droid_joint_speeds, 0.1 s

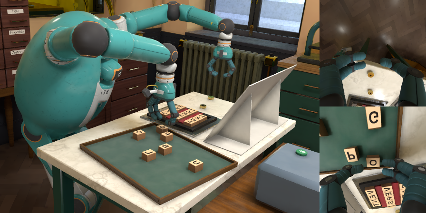R joints 115 78 -92 121 -82 75 103, 432 -211 47, 1 0 -100, -81 59 0, 38, tips 0 -28 129, 12 27 130, -12 27 131. L joints 115 79 -95 84 -74 81 19, 557 366 81, 0 0 -100, 99 -13 -1, 28, tips 0 23 130, 12 -22 131, -12 -22 131. Torso joints 416. Base. Camera 705 -1323 523, -23 91 -34, 96 27 6

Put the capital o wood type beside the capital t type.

[-0.09, -0.05, -0.04, 0.02, -0.12, -0.08, 0.07, 0.70, 0.000, 0.000, 0.000, 0.000, 0.000, 0.000, 0.000, 0.000, 0.000, 0.00, 0.01, 0.00, 0.01, 0.00, 0.00, 0.01, 0.78, 0.000, 0.000, 0.000, 0.000, 0.000, 0.000, 0.000, 0.000, 0.000, 0.000, 0.000, 0.000, 0.00]
